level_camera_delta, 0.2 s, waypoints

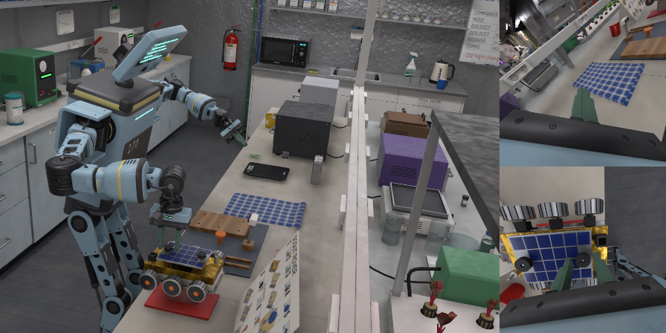R -169 767 1254, -2 100 -1, -100 -2 9, 37. L 41 742 2150, 59 31 -74, -71 64 -29, 0. Base. Camera 953, 3 37 93, 100 -9 0

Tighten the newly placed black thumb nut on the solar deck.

R500499500501444500500 L499500499500501500501 B500501500
